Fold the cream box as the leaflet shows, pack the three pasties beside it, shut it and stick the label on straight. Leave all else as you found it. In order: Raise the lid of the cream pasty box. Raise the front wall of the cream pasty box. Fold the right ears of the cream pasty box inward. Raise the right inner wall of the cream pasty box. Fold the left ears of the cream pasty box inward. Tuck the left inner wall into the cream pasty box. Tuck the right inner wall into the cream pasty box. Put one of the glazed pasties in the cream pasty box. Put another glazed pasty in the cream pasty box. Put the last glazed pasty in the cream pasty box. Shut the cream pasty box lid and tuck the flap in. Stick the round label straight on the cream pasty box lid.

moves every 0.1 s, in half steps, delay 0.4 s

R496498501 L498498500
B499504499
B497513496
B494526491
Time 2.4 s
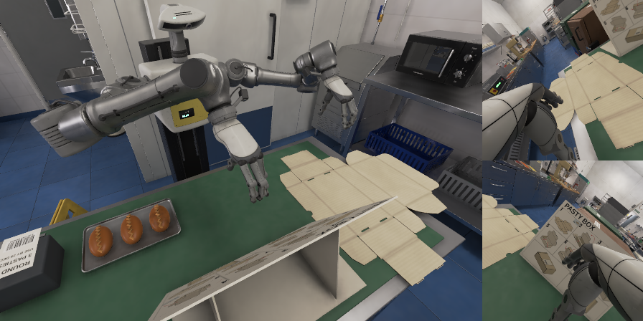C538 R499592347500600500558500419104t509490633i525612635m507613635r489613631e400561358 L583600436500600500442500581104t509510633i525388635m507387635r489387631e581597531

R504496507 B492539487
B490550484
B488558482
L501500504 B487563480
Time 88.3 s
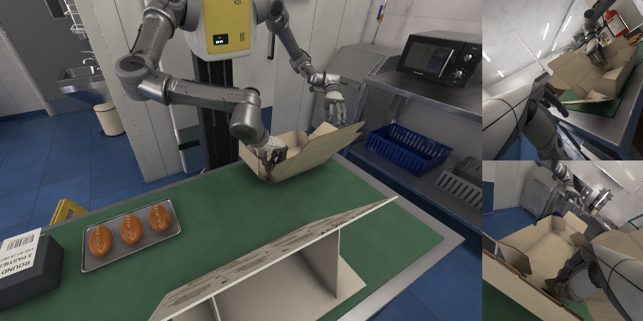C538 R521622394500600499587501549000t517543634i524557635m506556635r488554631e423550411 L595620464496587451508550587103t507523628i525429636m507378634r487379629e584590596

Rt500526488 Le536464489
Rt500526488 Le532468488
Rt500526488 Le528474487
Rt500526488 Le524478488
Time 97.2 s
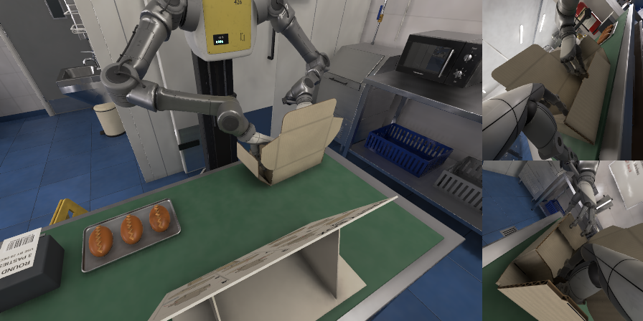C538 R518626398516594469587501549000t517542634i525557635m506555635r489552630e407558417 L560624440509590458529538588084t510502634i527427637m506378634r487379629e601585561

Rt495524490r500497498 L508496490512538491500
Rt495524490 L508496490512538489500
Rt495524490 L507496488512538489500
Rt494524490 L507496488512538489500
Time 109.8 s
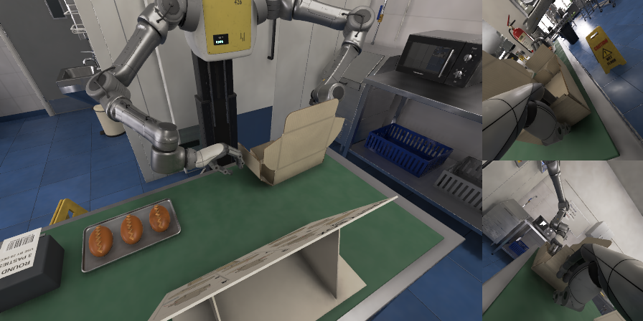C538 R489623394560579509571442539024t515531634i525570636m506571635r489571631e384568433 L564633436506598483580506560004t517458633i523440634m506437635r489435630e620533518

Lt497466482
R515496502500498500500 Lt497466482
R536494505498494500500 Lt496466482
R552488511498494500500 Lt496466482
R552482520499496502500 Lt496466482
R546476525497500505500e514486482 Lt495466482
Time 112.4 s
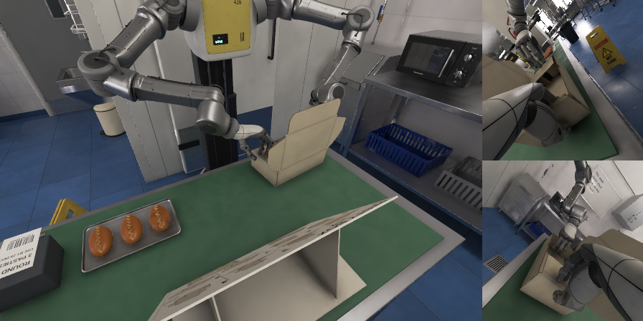C538 R512616404531595495586474543020t515531634i523558631m507575637r489571631e396549417 L565633436506598483580505560004t517459633i526441634m507439634r489437630e620533518

R499490494506494484500t502523493i497500500m499493498 Lt494465482
R504496499504496491500t504537487i498494498m499485496r500506500 Lt494465482
R509502502499500502500t503525491i499492498m500489497r500497500e516494492 Lt494465482
R512510505495502514500t500513496i499496499m500495499 Lt494465482
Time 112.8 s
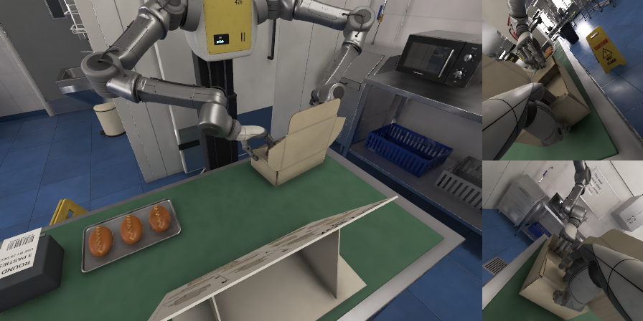C538 R513617405533594497585471544036t515530634i528592637m507571635r489571631e396551417 L565633436506598483580506560003t517459633i527440634m507438635r489436630e620533518

R517518508491504521500t499505499i500506500m500501501 Lt494465482m500509496
R519526510488504526500t499499501i500509500m500504502 Lt494465481
R519536510488504526500t498496502i501509500m500505503 Lt494465482
R518546508489504523500t498497502i500505500 Lt494465482
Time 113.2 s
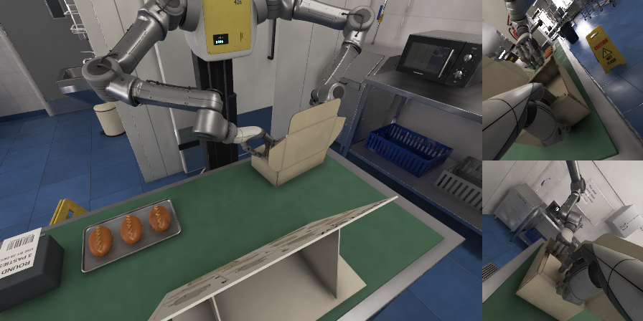C538 R513616403539592500582465545008t518548630i524583636m506559632r489580631e396553419 L565633436506598483580505560003t517459633i527440634m506438634r489437630e620533518

R514548505t499498501i500501500 Lt494465482
R511548503500502506500t499500501i500499500m500505503 Lt494465481r501506498
Rt499501501i500498500 Lt494465481
R503502497500500500500t499503501i500498500m500504504 L503502497t494465481
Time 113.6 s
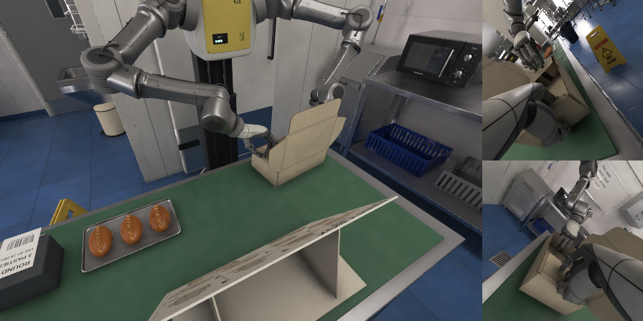C538 R514617404524597492588482545011t518548630i524592636m506558631r489577632e401545414 L565633436506598483580505560004t517459633i527440634m506438635r489437630e620533518

R503502497500500500500t499504501i500498500 L503502497500500500500t494465481
Rt499504499i500497500m500503503 Lt494465482
Rt500506498 Lt494465482
Rt500507497i500497500 Lt494465482
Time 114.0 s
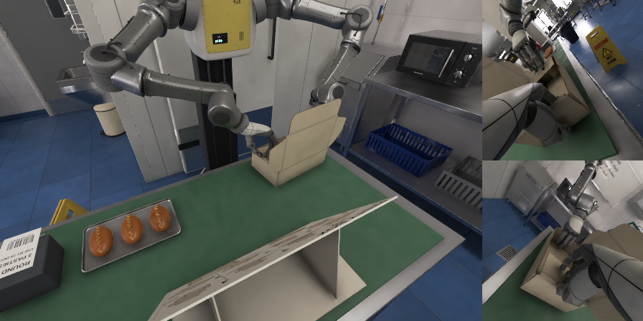C538 R514617404518598488589489544012t518547629i524593636m506558630r489577632e403545413 L565633436506598482580506560004t517459633i527440634m506438635r489437630e620533517

Rt500508497i500497500m500503502 Lt494465482
Rt500509496i500497500 Lt494465482
Rt500510496i500497500m500502501 Lt494465482
Rt500508497i500499500 Lt494465482
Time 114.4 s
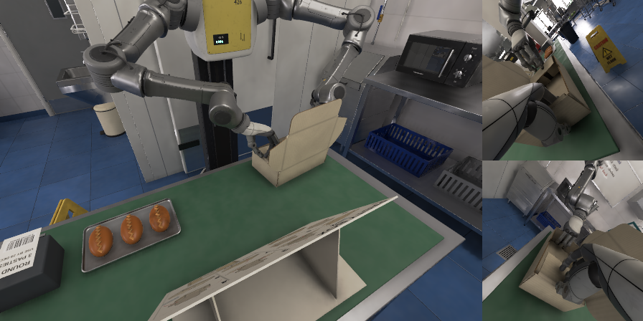C538 R515616403517598488589489544011t518547631i524590636m506557632r489577632e403544413 L566633435506598482580505560003t517459632i527440634m507438635r490437630e620533518

Rt499503499i500503500m501504502 Lt494465482
Rt499499500i500505500m501505503 Lt494465482
Rt499498501i500504500 Lt494465482
R501502506t498491502i500497500m500510503 Lt494465482
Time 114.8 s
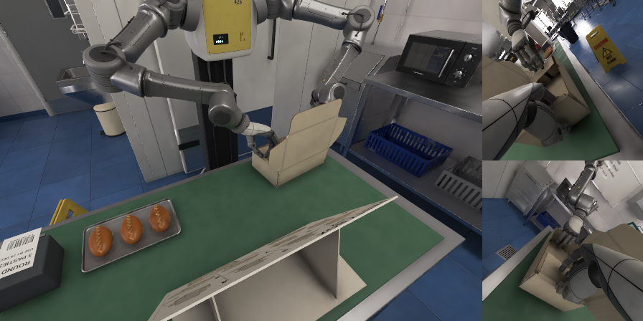C538 R515616403518598488589489544010t518547631i524588636m506558632r489577632e403544413 L566633435506598482580505560003t517459632i527440634m507438635r490437630e620533518

R501500506t497482503i500489500m500513503r500501500 Lt494465482
R501500504t496478503i501486500m500518504 Lt494465482
R500500502t497480502i501488499m500513502 Lt494465482
Rt498487500i500492499m500507501 Lt494465482
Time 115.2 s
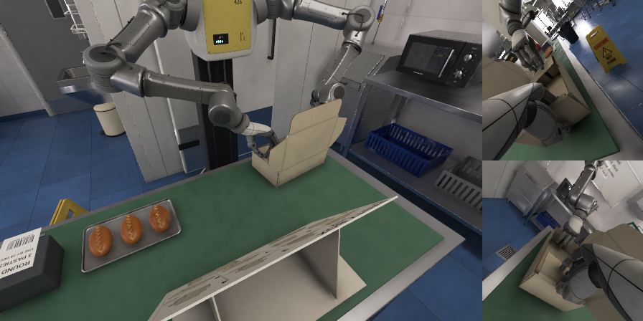C538 R515616403518598488589489544012t518547631i524592636m506558631r489577632e403544413 L566633435506598482580505560003t517459632i527440634m507438635r490437630e620533518

Rt499496500i500495499 Lt494465482
R499498502t500501500 Lt494465482
Ri500499500 Lt494465482
Ri500501501 Lt494465482
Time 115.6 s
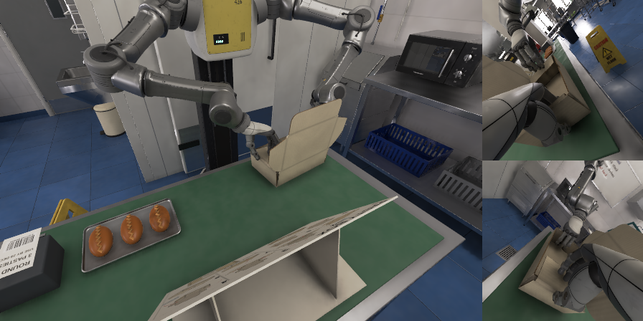C538 R515616404518598489589489544035t515526634i525579636m506575635r488578632e403544413 L566633435506598482580506560003t517459632i527440634m507438635r490437630e620533518

Lt494465482
Ri500502500 Lt494465482
Ri500502500 Lt494465482
Ri500503500 Lt494465482
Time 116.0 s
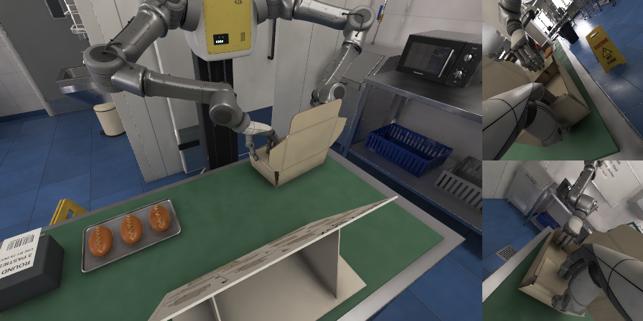C538 R515616404518598489589489544037t514523634i525574635m506578636r488578632e403544413 L566633435506598482580506560003t517459632i527440634m507438635r490437630e620533518

Lt494465482
Lt494465482
Lt494465482
Ri500501500 Lt494465482r499507497
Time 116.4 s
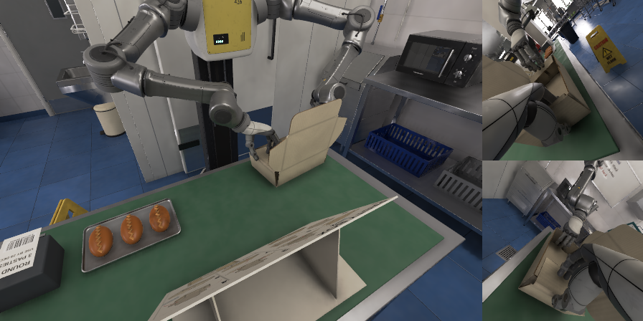C538 R515616404518598489589489544037t514523634i525575635m506578636r488578632e403544413 L566633435506598482580506560003t517459632i527440634m507438635r490437630e620533518

R498502500 Lt494465482
Lt494465482
Ri500501500 Lt494465482
Lt494465482
Lt494465482
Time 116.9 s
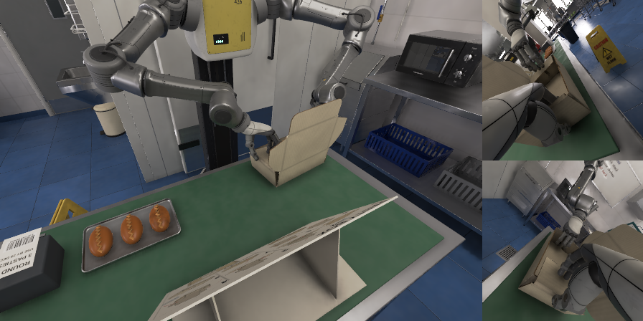C538 R515616404518598489589489544038t514523634i525577635m506578636r488578632e403544413 L566633435506598482580506560003t517459632i527440634m507438635r489437630e620533518

R496506501506498490500 Lt494465482
R492512500511496479500 Lt494465482
R490516501512496476500 Lt494466482
R495516503510496481500i500499501 Lt494465482
R503516505 Lt494465482
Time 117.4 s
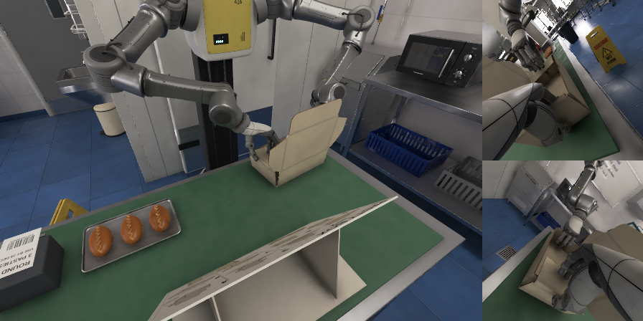C538 R515616404518598489589489544039t514523634i525578635m506578636r488578632e403544413 L566633435506598482580506560003t517459632i527440634m506438635r489437630e620533518

R510514508500500500500i501498500e518506497 Lt494465482
R513516509496502509500 Lt494465482
R510518508493502514500 Lt494465482
R506522507492502517500i500499500 Lt494465482
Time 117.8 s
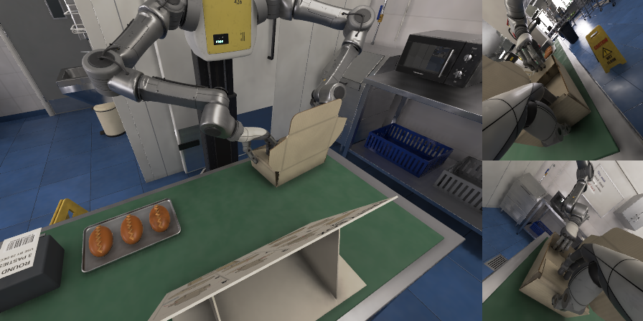C538 R514619404531595496585473545039t514523634i525579636m506578636r488578632e399549416 L566633435506598482580505560003t517459632i527440634m506438635r489437630e620533518

R505522503490504517500 Lt494465482
R503516503493504512500 Lt494465482
Ri499499500e515496494 Lt494465482
Lt494465482i495516493r501507497
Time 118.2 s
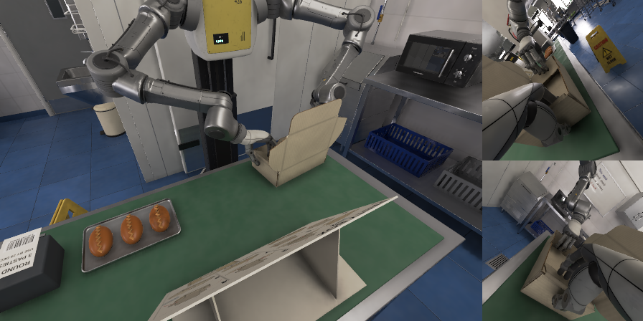C538 R516623405528596495587477544038t514523634i526577636m506578636r488578632e403548415 L566633435506598482580506560003t517459632i527440634m506438635r489437630e620533518

R498500500m500499500 Lt494465482
Rt500502500i500498500r500498500 Lt494466483
R498502500499500502500t501505500i500499500r500495500 Lt494466482i497518492r500506497
R498504499t500501500i500499500r500494500 Lt494466483
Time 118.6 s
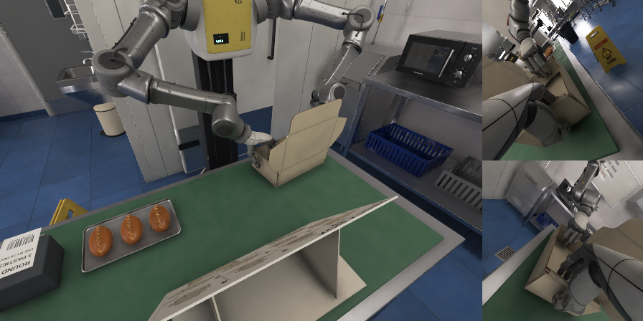C538 R517626405519598490589487543038t514523634i525577636m506578636r488578632e406548413 L566633435506598482580506560003t517459632i527440634m506438635r489437630e620533518

R496506499499500502500t500507499i500495499m500497499r500495500 Lt494466483
R496506499499500502500t500506499i500494499r500498499 Lt494466482
R496508499499500504500t500507498m500497499r500497499 Lt494466482r500505498
R496506499t500506499i499495499m500497500 Lt494466482
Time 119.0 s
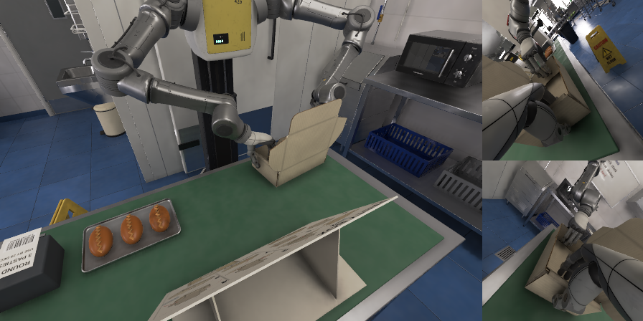C538 R517626405519598490589487543037t514524634i525577636m506577636r489576632e406547413 L566633435506598482580506560004t517459632i524440634m506438635r490437630e620533518

R496506499499502502500t500506499m500497500 Lt494466483
R496506499497502503500t500506499i499496499 Lt494466483
R496506499t499507498i500495499m500497499r500497499 Lt494466482
R496506499499500502500t499507498i500495499m500497499r500497499 Lt494466482
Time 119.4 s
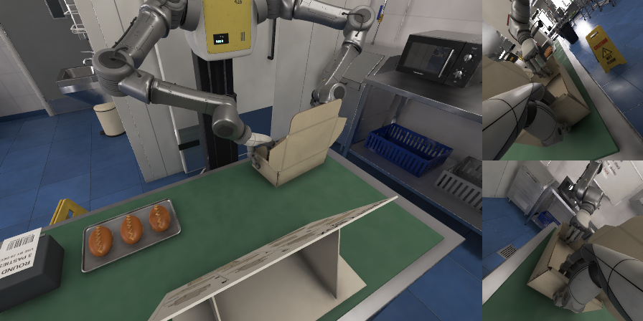C538 R516627405517598489589489544029t515529634i525574635m506575635r489573631e407547413 L566633435506598483580506560004t517459632i524440634m506438635r490437630e620533518

R496508499499500504500t499507498i500495499m500497499r500497499 Lt494466482
R496508499t498506499m500497500 Lt494466482
R496504499499502502500t498506499i500496500r500497500 Lt494466482
R498502500t498507498i500496499m500498499 Lt494466482
